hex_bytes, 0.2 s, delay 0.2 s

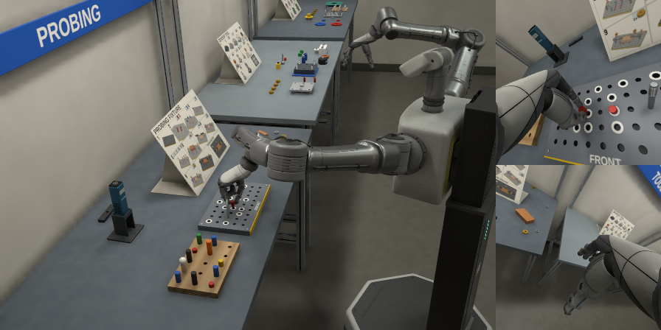R 446 702 2125, 0 100 0, -82 0 58, 104, tips 9 -10 133, 25 112 135, 7 113 135, -11 113 131. L -106 945 1458, 0 100 0, 99 0 16, 4, tips 16 -36 134, 18 -63 135, 7 -48 68, -11 -47 60. Base. Camera 1000, -3 48 87, 100 5 0

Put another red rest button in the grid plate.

8008008008008008000008008008008008008008008008008008008008017FF82D800800800FFF800800800800800800800800800800800800800800800
